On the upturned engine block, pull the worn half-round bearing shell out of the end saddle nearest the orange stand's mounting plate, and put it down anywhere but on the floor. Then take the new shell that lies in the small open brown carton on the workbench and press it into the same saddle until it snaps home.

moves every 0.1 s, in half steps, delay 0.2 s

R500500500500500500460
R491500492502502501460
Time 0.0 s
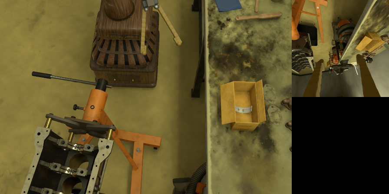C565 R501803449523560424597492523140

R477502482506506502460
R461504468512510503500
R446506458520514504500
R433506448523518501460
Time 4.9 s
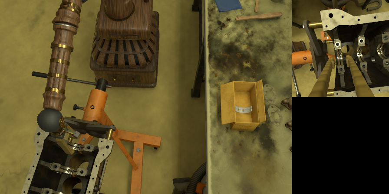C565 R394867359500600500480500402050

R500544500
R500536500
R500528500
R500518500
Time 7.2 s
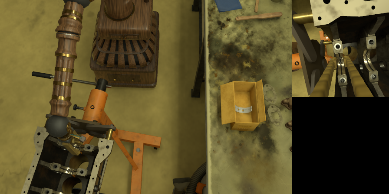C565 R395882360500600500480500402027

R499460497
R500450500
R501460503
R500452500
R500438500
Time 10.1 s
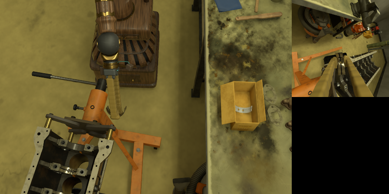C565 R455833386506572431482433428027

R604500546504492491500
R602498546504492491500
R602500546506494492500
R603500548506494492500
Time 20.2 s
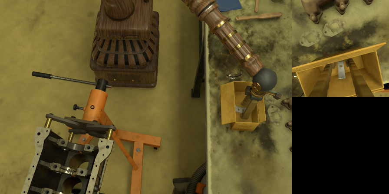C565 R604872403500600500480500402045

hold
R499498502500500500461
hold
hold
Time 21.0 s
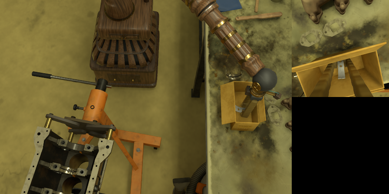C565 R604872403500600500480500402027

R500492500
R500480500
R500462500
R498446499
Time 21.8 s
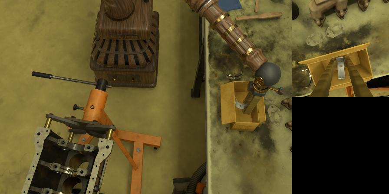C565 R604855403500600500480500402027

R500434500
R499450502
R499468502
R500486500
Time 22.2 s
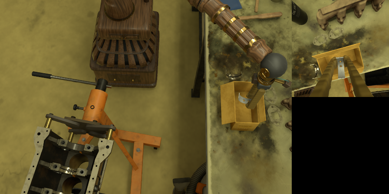C565 R604841403500600500480500402027

hold
hold
hold
R490484498497500497500
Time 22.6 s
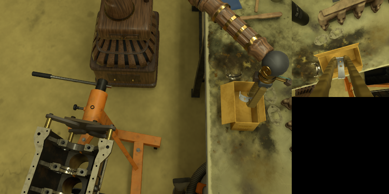C565 R604839403500600500480500402027

R476470494492500494500
R453468489485500489500
R431476484481500488500
R415478479478500484500
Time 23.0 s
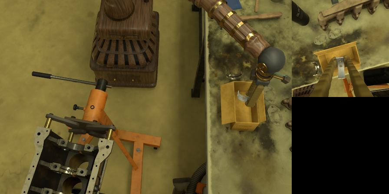C565 R599835401504600495480496402027

R409484479474500485500
R401488477471500486500
R397492476471500486500
R395494475471500487500
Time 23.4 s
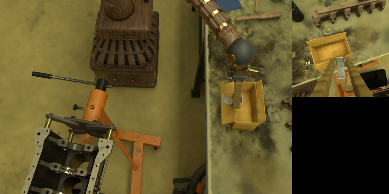C565 R579832397516596477479480404027

R394496474468502489500
R394496474467502490500
R395496477468502493500
R393498476467502495500
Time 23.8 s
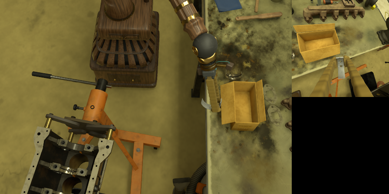C565 R556831391526586455476461411027

R394498474467504495500
R395498475475504498500
R395498477483504504500
R393498476492504509500
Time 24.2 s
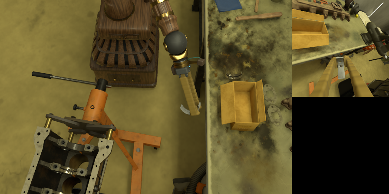C565 R533831386529572437472443423027

R391500475495504511500
R392498474498506510500
R393498476498506510500
R393500476497504512500
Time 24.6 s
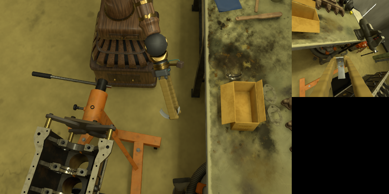C565 R509831380523570433474438426027

R391500475497504512500
R391500475498506510500
R392498478498506510500
R392500478499504513500
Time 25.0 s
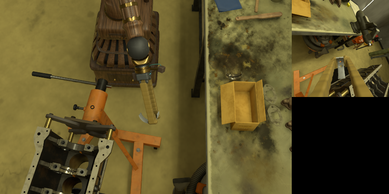C565 R486831375516570431477435428027

R391500475499504513500
R391500475506506511500
R392500478517506512500
R392500478525504513500
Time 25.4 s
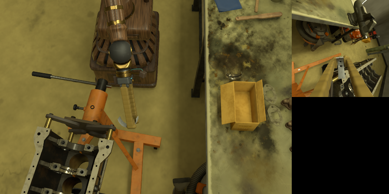C565 R462831370509572431480434428027

R392502478529502513500
R392504478532502511500
R393506481533504510500
R396514480532502507500
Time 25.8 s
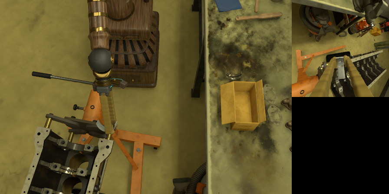C565 R438831366502585448484449416027

R398522478533502505500
R402536480533502505500
R408548482533500503500
R422566484532500501500
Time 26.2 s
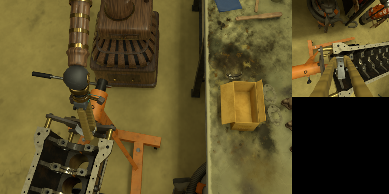C565 R416836361499596471484471406027

R436582488532500501500
R456588492529500499500
R474584495522500499500
R489568500513500499500
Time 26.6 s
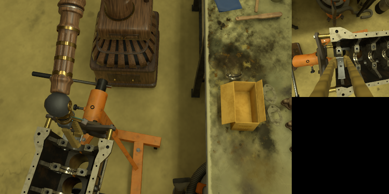C565 R401853359500600494484494401027

R497550501
R502526501
R503508499
hold
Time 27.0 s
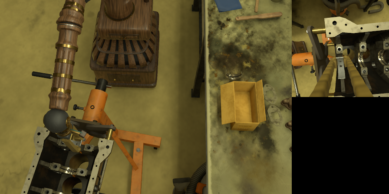C565 R400865359500600500484500401027

hold
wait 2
R500512500500500500507
R500526500
R499538502
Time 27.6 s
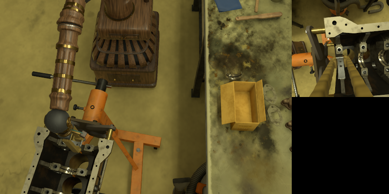C565 R400866358500600500484500401027

R499542502
R500540500
R500532500
R500524500
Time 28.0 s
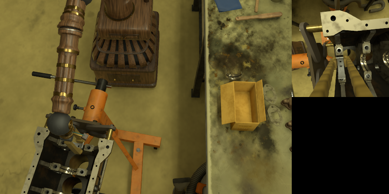C565 R400874359500600500484500401028

R500518500
R500516500
R500512500
R500506500
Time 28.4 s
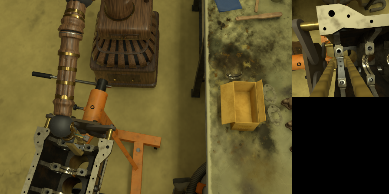C565 R400879359500600500484500401028

hold
hold
R500498500
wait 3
R500500500500500500510
R500500500500500500508
hold
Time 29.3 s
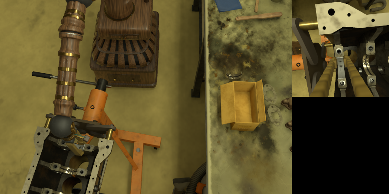C565 R400879359500600500484500401028

hold
R500498500
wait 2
R496494500
R490492502
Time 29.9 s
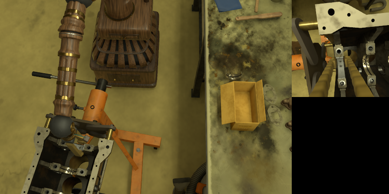C565 R400879359500600500484500401036

R483490504500504500500
R481492505
R483496504500504500500
R488500503
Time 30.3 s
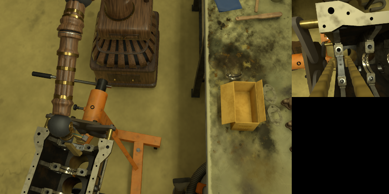C565 R397878359500600500482500402036

hold
hold
hold
R500498500500500500464
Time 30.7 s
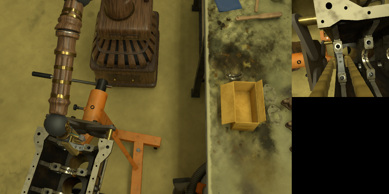C565 R395878360500600500481500402036

hold
hold
R500500500
hold
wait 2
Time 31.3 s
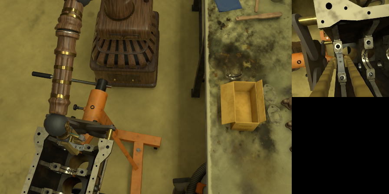C565 R395878360500600500481500402023

hold
R500500500
R500506500
R500512500
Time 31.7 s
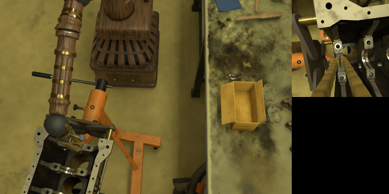C565 R395878360500600500481500402000

R500512500
R500512500
R500518500
R499524502
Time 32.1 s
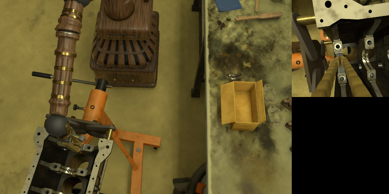C565 R395879359500600500481500402000

R499528502
R499534502
R500538500
R500542500
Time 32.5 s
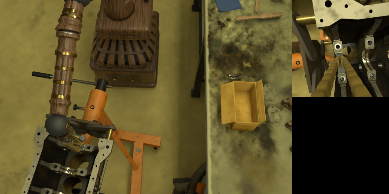C565 R395879359500600500481500402000

R500544500
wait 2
R500500500501500498540
R500494500501500498540
R500464500498500499540
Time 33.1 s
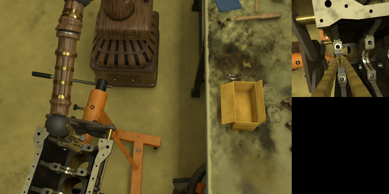C565 R395879359499600500481500402000

R499430502498500499540
R498404499488500502540
R498404499481500503540
R500406500472500503540
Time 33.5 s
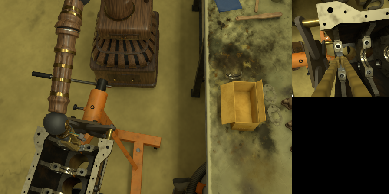C565 R395869359500600499481499402004

R502418501468500504540
R501424507465500505540
R501430513465500505540
R502434520465500505540
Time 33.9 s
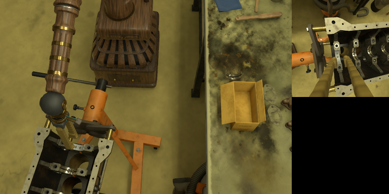C565 R395850360497597478481478404038

R505440528467500506540
R506442537467500506540
R506446546467500506540
R509454551470500505536
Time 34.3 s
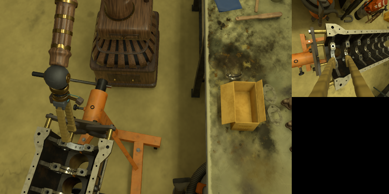C565 R396836365493588454483453413050

R509464551477500503500
R505472544484500502500
R504480532491500501500
R503490519496500500500
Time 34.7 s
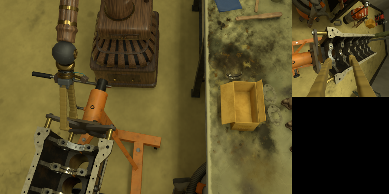C565 R397827376491576436485435425085

hold
R500502500
hold
hold
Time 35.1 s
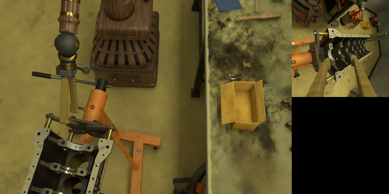C565 R398825379490574433485433428090

hold
hold
hold
hold
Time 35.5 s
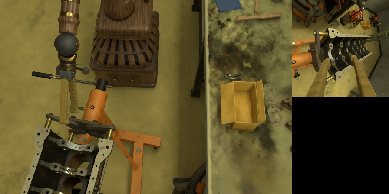C565 R398825379490574434485433427090

hold
hold
hold
hold
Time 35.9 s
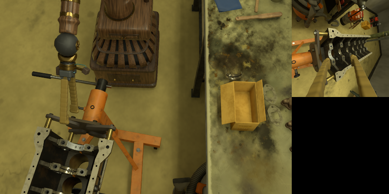C565 R398825379490574434485433427090

done
